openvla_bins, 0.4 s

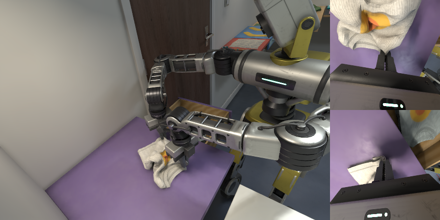R -8 113 788, 15 81 57, 90 -35 26, 4. L 72 194 660, 15 80 58, 76 -47 45, 4. Base. Camera 719, -15 -80 -58

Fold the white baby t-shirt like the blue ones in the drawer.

112 109 128 124 110 120 0 140 117 108 125 130 133 0 128 128 128
